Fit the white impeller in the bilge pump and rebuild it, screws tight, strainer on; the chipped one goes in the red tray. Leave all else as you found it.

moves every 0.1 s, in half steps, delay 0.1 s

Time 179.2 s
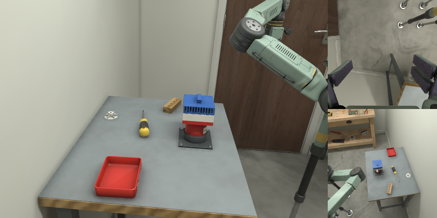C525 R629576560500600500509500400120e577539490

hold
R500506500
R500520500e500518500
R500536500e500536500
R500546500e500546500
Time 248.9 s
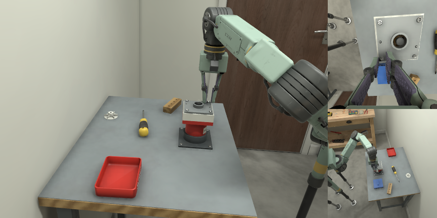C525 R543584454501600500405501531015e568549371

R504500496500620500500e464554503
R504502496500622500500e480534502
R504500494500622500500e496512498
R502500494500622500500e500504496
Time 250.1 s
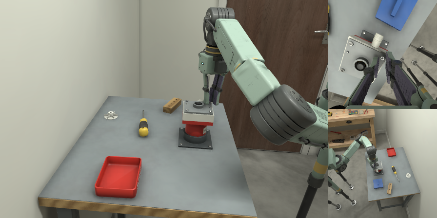C525 R543584451501600500597499526015e563558370

R494500502500622500500e502496500
R494500504502620500500e502496502
R494500504502620500500e496502504
R496502504500622500500e496500506
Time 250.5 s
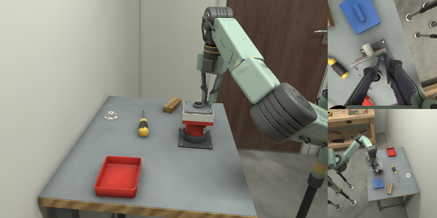C525 R542584451500600500581500441015e563557370

R498504506500624500500e500494504
R500502506500622500500e504488504
R500500506500620500500e500496504
R500500506500620500500e494504508
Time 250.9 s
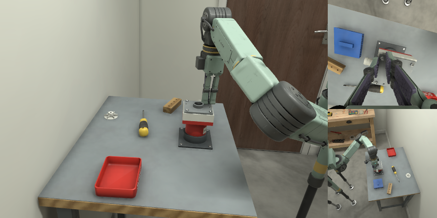C525 R541584452500600500503500400015e563556371

R502500506500622500500e496500506
R504500504500620500500e486516508
R506502504500618500493
R504504504500580500500
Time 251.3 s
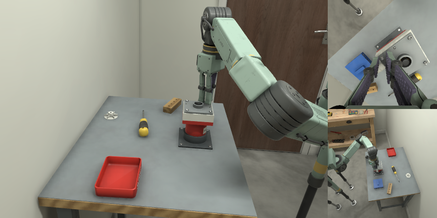C525 R542584453500600500424500435015e562558373

R502502502500534500500
R500498500500506500497
hold
hold
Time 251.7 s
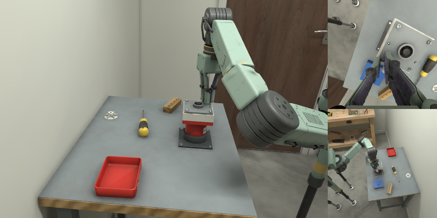C525 R542584454500600500406500466008e558563374

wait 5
R500496498
hold
hold
R498496498500450500500e518470492
R496496496498400500500
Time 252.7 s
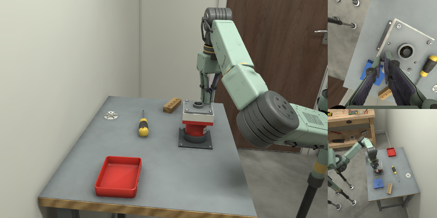C525 R542584454500600500407500462008e560561373

R496496494498382500500
R498496494500380500500e544438487
R498496494500380500500e540448491
R500496494498378500500e526466494
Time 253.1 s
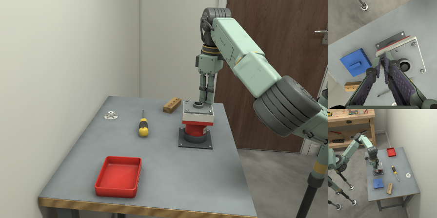C525 R541584453500600501470501405008e568549370

R502496494498380500500e512486496
R504496494498378500500e506494496
R504496494500378500500e504500496
R506496496500378500500e508494496
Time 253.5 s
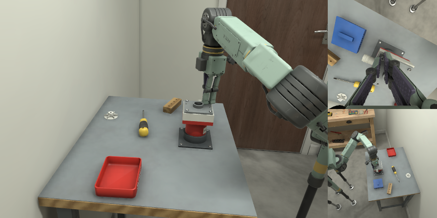C525 R541584451500600500555500416008e570548369

R506496498500378500500e508492498
R506496498500378500500e502498500
R506496500500378500500e504496500
R506496502500378500500e504492502
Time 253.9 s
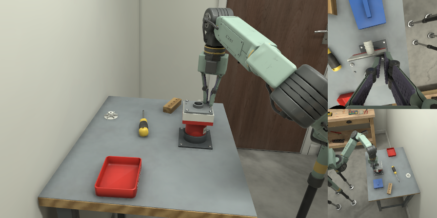C525 R542584451500600500598500480008e571547368

R506496504500382500500e502494502
R504496504500382500500e498498504
R504496506500380500500e496502504
R502496506500378502500e494502506
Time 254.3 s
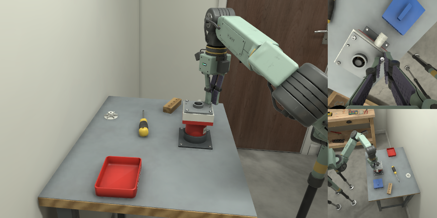C525 R544584451501600500577499564008e572546368

R502496506500378502500e494502506
R500496506500378500500e494502506
R498496506500376500500e494500508
R496496506498378502500e496498508
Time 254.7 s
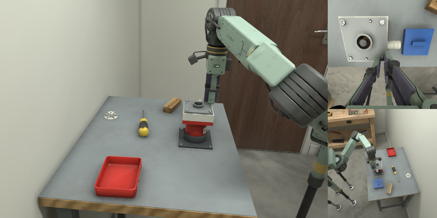C525 R544584452501600500498500600008e571547369

R496496506498380502500e498498506
R494496504500380502500e498498506
R494496502500378502500e500496504
R494496502500384500507e508484504
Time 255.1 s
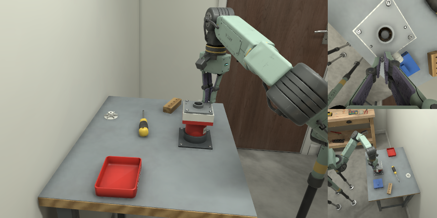C525 R544584454501600500421501561008e570547370

R496496500498428500500
hold
hold
R500500500500508500500
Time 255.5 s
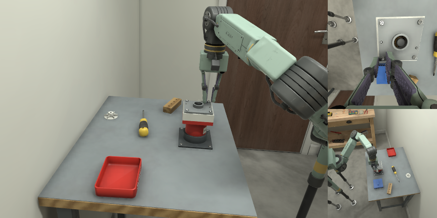C525 R543584454501600500401501511015e571544371

R502500500500550500500
R504500500502596500500e462554499
R506502498502618500500
R506502494500620500500
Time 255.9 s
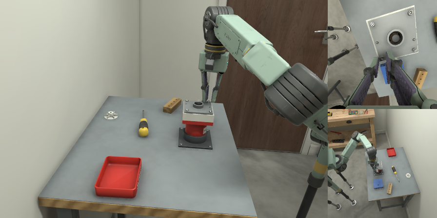C525 R543583454500600500411500545015e568549371

R504500494500620500500e482530502
R502500494500622500500e498506498
R502498494500620500500e504498496
R500500494500620500500e498506498
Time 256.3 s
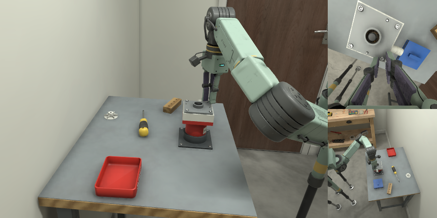C525 R544584453500600500479500598015e563557371

R498500494500620500500e498506498
R496500494500624500500e502502496
R496500496500622500500e502500498
R494500496500622500500e504496498
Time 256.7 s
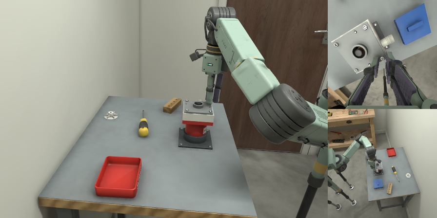C525 R544584451500600500571500570015e563558370

R494498498500622500500e498504500
R494496498500620498500e496504502
R494498500500624498500e500496502
R494500502500622500500e506490500
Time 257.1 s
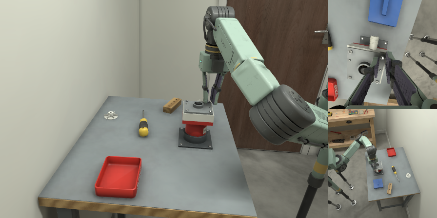C525 R542583451501600500599499488015e563557370

R494500504502620500500e506488500
R494500504500620500500e498498504
R496502506500620500500e496500506
R498504506500622500500e498500504
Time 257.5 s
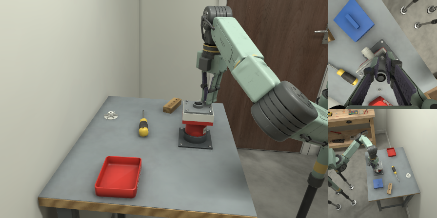C525 R541583451500600500553500415015e563557371

R500502506500622500500e500496504
R502500506500622500500e500494504
R502500506500620500500e494504506
R502500506500620500500e494506504
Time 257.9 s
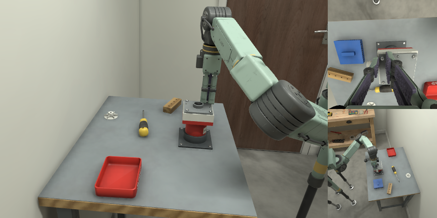C525 R541584453500600500467500406015e562556372

R504502504500622498500e486520508
R504500504500614498493
R502500504502574500500
R502500502500528500500
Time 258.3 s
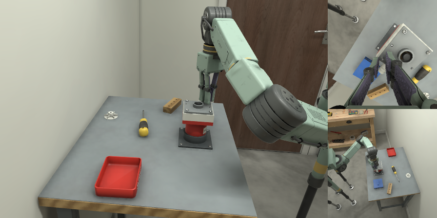C525 R542584454501600500408501462013e558562374

hold
R500500498500500500497
hold
hold
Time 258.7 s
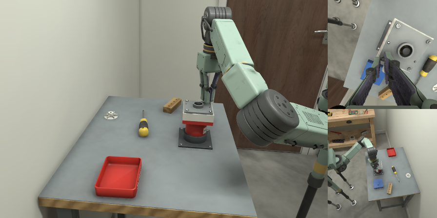C525 R542584454500600500406500467008e558563374

R498500498500452500500e518472490
R496500496500406500500
R496500494498386500500
R498500494498384500500
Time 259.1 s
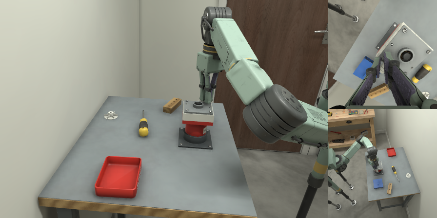C525 R541584453500600501428501430008e563555372

R498500494498382500500
R500500494500384500500e528464492
R502500494500386500500e512488494
R502500494500386500500e508494496
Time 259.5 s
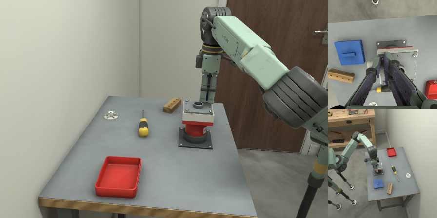C525 R541584452500600500495500400008e569548370

R504500496498386500500e504498498
R504500496500386500500e500502498
R506500498500386500500e500504496
R506500498500386500500e504496498
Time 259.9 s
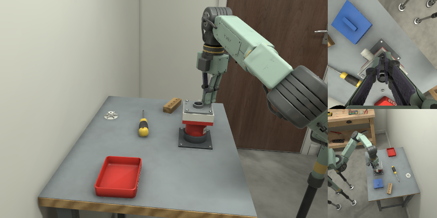C525 R541584451500600500571500430008e570548369

R506498500500386500500e504496498
R506498502500386500500e502500498
R506498504500384500500e500500500
R504498504500388500500e496504500
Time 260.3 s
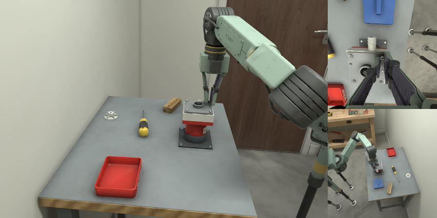C525 R543584450500600500600500507008e571547369

R504498506500386502500e494506502
R502498506500386502500e500498502
R502498506500384502500e502496502
R500498506500386502500e496502502
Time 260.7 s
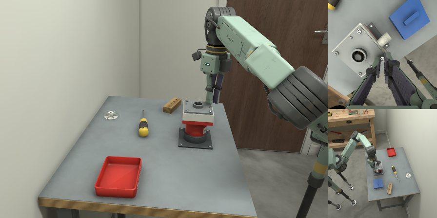C525 R544584451501600499562500579008e570548369

R498498508500388502500e496500504
R498498508500386502500e498498504
R496498506500386502500e498500504
R496498506500394502507e492506504
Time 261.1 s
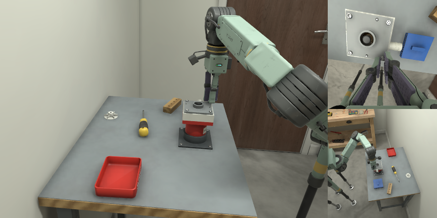C525 R544584453501600500472501596008e569547370

R496498502500432502500
hold
hold
R500500500500508500500
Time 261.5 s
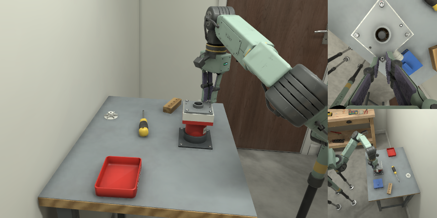C525 R544583453500600500436500577015e569547370

R502502498500546500500
R502504496500590500500e464554503
R502504494500610498500e466552503
R500502494500614498500e486524500
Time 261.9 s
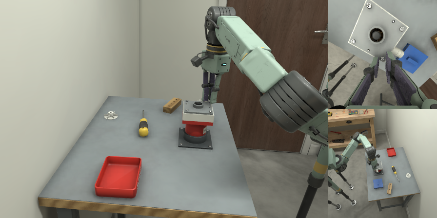C525 R544584453500600500476500597015e564556371

R500500494500612500500e500504496
R498500494500616500500e504500494
R496500496500614500500e502502496
R496498496500614500500e502500498
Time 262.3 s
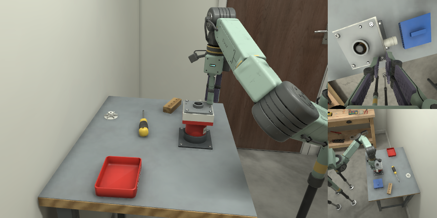C525 R544584451500600500547500588015e564556370

R494498496500616500500e500502498
R494500498500612500500e502498498
R494500500500614498500e500500500
R494496500500612498500e500498502
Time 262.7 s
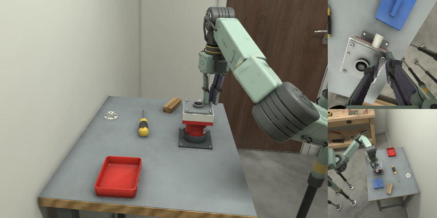C525 R543584451500600500597500524015e564556370

R494496500500614500500e500498502
R494498502500614500500e502494502
R496500504500616500500e498498504
R496502506500614498500e494502506
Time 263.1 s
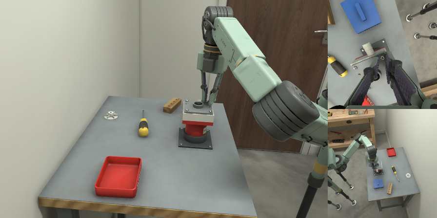C525 R542583451500600500583500444015e564556370

R496504506502616498500e496502504
R498504506502614500500e498500502
R500502506500614500500e494504504
R498500508500614502500e494502506
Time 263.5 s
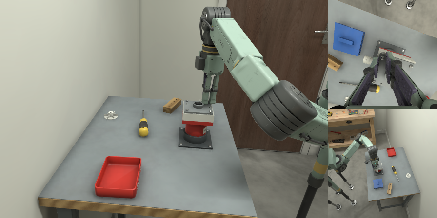C525 R541584452501600500513500401016e563556371

R502502508500616500500e500496504
R504500506500614500500e494506506
R504500504500614500500
R504500502500604500493e478534510
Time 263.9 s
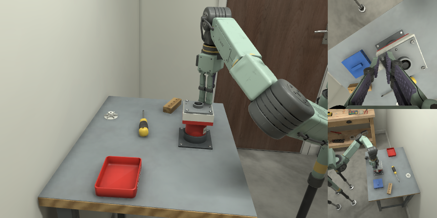C525 R541584453500600500434500425015e562556373

R504502502500566498500e492512504
R502500502500526500500
R500500500500504500500
R498500500500500500497
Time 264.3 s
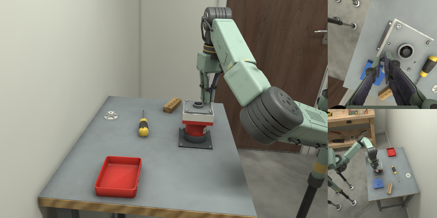C525 R542584454500600500406500466009e559560374

hold
hold
hold
R498500498500452500500
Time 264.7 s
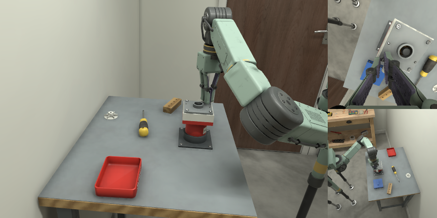C525 R542584454500600500406500466008e559560374

R496500498500406500500
R496500496500388500500
R498500496500384502500e544440487
R498500496498386502500e538450491
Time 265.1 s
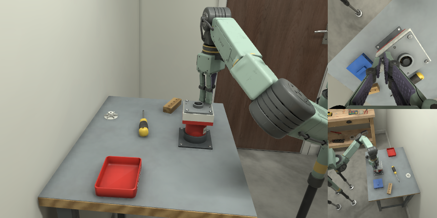C525 R541584453501600500446501416008e567551371

R500500494498388500500e518478496
R500500496500388500500e506498496
R502500496500386500500e500504496
R504500496500386500500e502502496
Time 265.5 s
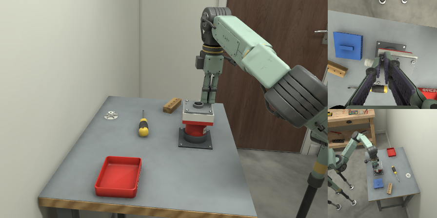C525 R541584452500600500526500404008e569548370

R504500498500386500500e508492496
R504500498500386500500e504498496
R506500500500388500500e496506498
R506500502500388500500e500502498
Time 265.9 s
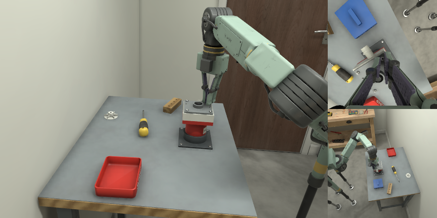C525 R542584451500600500589500455008e570548369

R506500502500386500500e500500500
R504500504500388500500e502498500
R504500504500388500500e498500502
R504500506500384502500e494506502
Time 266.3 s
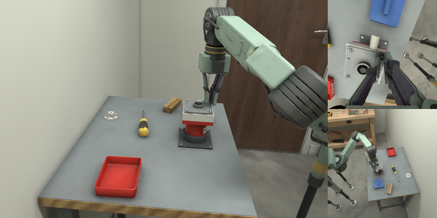C525 R543584451501600500593499537008e571547369

R502500506500386502500e492508504
R502500508500388500500e500498504
R500500508500386500500e500496504
R498500508500386502500e494502504
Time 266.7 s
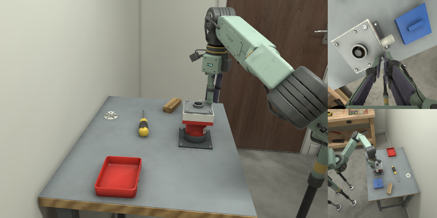C525 R544584452501600499544500590008e570548369

R498500508500386502500e494502504
R496500508500384502500e496502504
R496500506500394502507e498498504
R496500504500434502500
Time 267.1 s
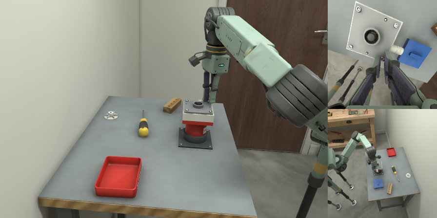C525 R544584453501600500453501588008e569547370

R498500502500476500500
R500500500500496500500
R500500498500508500500
R502500498500548500500
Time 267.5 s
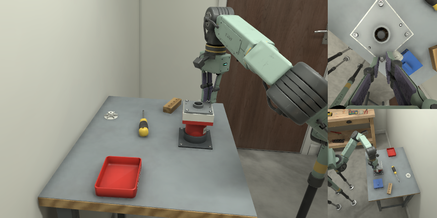C525 R544584453500600500437500578015e570547370

R504502496500590500500e464554501
R502502494500610500500
R500500494500612500500e480534502
R500500494500614500500e500504498
